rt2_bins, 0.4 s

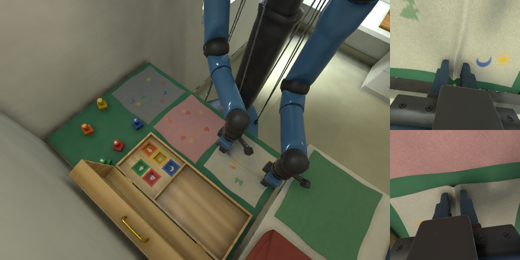R 392 146 14, 0 -1 -100, -100 2 0, 20. L 399 354 14, 0 0 -100, -100 2 0, 23. Base. Camera 757 223 804, -39 -25 -89, -63 78 6

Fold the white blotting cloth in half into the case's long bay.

0 128 128 128 129 128 128 223 128 128 128 129 129 128 216 128 128 128
